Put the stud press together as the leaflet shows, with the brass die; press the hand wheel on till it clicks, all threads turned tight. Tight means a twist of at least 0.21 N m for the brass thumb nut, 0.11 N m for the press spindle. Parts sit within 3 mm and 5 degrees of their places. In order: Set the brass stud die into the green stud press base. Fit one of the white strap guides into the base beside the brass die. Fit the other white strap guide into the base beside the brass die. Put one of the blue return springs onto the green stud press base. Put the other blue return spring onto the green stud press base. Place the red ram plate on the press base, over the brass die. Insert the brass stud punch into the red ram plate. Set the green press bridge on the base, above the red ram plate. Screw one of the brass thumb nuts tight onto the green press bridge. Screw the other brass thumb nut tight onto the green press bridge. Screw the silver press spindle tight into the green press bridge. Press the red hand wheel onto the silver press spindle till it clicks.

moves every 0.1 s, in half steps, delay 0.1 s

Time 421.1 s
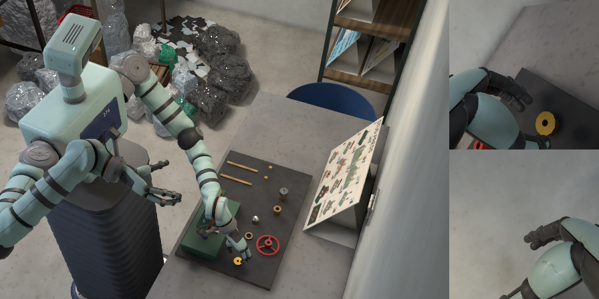C549 R472738434590528534533509406081t513490603i518589604m503590605e371759406 L516888470500600501420500560040t513487604i520434606m505434605e474834554

L502522500
L501518504
L499516504
L498508501
hold
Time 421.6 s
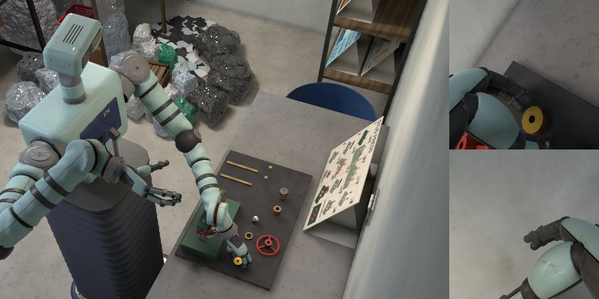C549 R472738434590528534533509406081t513490603i518589604m503590605e371759406 L516895470500600501420500560040t513487604i520434606m505434605e472834552

hold
hold
Lt500495500i500506500m500505500
hold
Li500506500m500505500
Lt500496500i500506500m500505500
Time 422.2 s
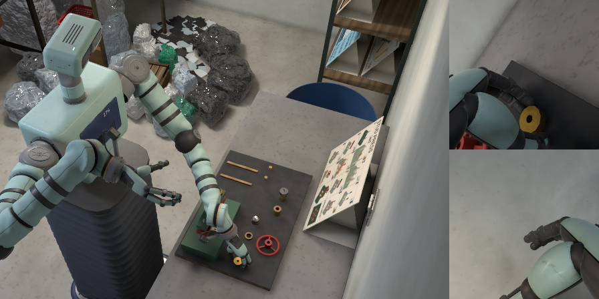C549 R472738434590528534533509406081t513490603i518589604m503590605e371759406 L516895469500600501420500560032t513483604i520439606m505438605e472834552

Lt500496500i500506500m500505500
Lt500496500i500506500m500505500
Lt500499500i500501500m500505500
L499498504t500498499i499503499m500501499
Lt500491498i499506498m500503498
Lt501485496i499508497m500505497
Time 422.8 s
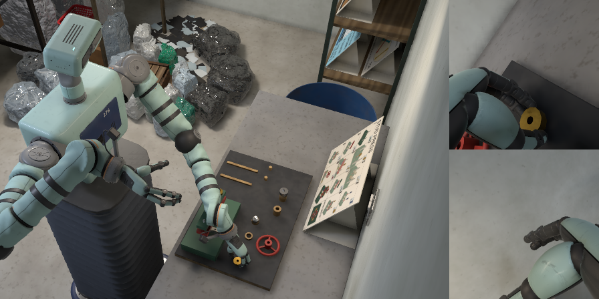C549 R472738434590528534533509406081t513490603i518589604m503590605e371759406 L516895469500600500420500560025t513481605i520444606m505444606e472834552

L497486503t501488497i499507498m500504498
L495464505m500504499
L489442512t501488498m500505499
L477422519t502487497
L468410523t502486497i499508498m500506498e512508536
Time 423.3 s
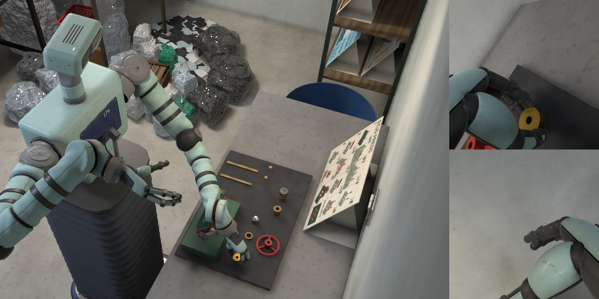C549 R472738434590528534533509406081t513490603i518589604m503590605e371759406 L515888470500600500420500560022t512479604i520445605m505444605e473835555

L467404527t502484496i499509498m500507498e522496534
L467402527e524488527
L465402524t502485496e517488514
L457412531
L445428540
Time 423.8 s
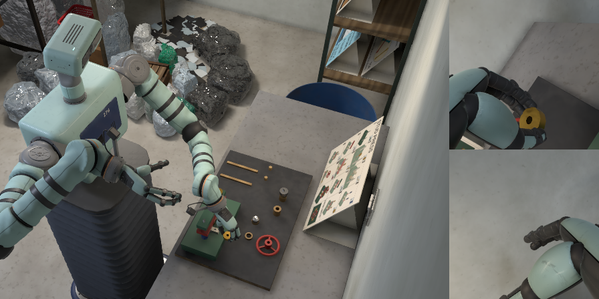C549 R472738434590528534533509406081t513490603i518589604m503590605e371760406 L506863477501600500420501560022t513479604i521445606m506444605e478835564

L433454547
L427488554
L440514545
L463526526
L483524512e483516512
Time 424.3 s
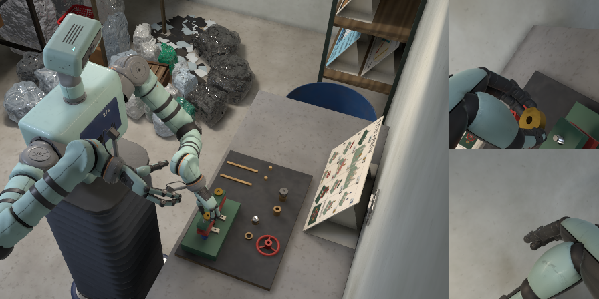C549 R472738434590528534533509406081t513490603i518589604m503590605e371760406 L489855489501600500420501560022t513479604i521446606m506444605e470844571

Le488508505
hold
hold
hold
L497498503499500498500
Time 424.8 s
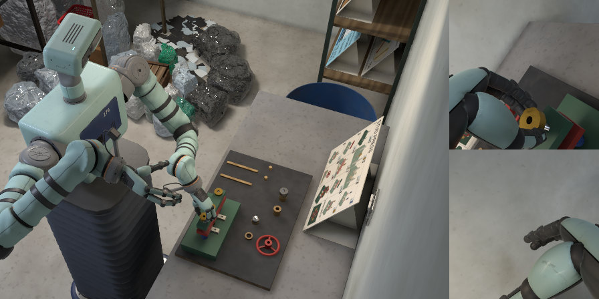C549 R472738433590528534533509406081t513490603i518589604m503590605e371759406 L488858490500600500420500560022t513479604i521446606m506444605e469845572

L499500504
L499504504
L499506504
L499508504
L499508504
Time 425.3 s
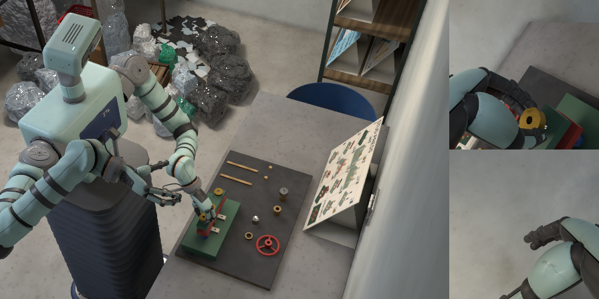C549 R472738434590528534533509406081t513490603i518589604m503590605e371759406 L487859490501600500420501560022t513479604i521446606m506444605e469845573

L499506504500502502500
L499502504500508502500
L499500504500536502500
L499500506500566502500
L499498506500580500500
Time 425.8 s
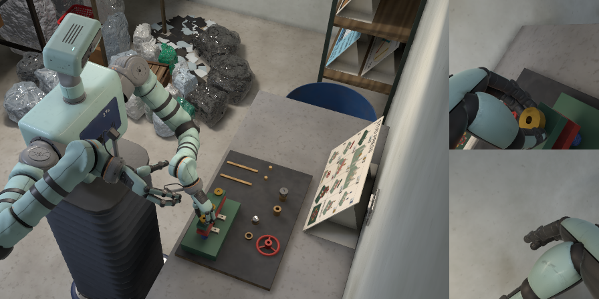C549 R472738434590528534533509406081t513490603i518589604m503590605e371759406 L487861490500600500433500574021t513479604i521445606m506444605e475841579

L499498504500582500500
L499498504500582502500
L499498504500582502500e531468510
L499498504500582502500
L500498502498576501500
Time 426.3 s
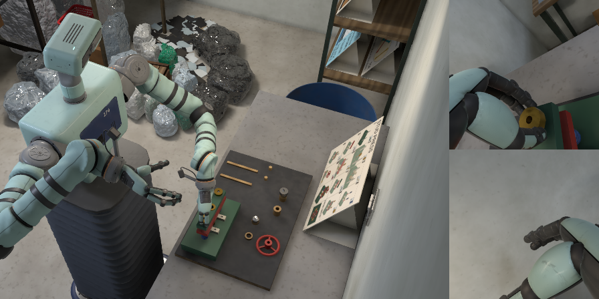C549 R472738434590528534533509406081t513490603i518589604m503590605e371760406 L487861490500600501505499600021t514478604i521445606m506444605e485831584

L500498502498548501500
hold
hold
hold
L497500497500500498500t500493499i499504499m500504499
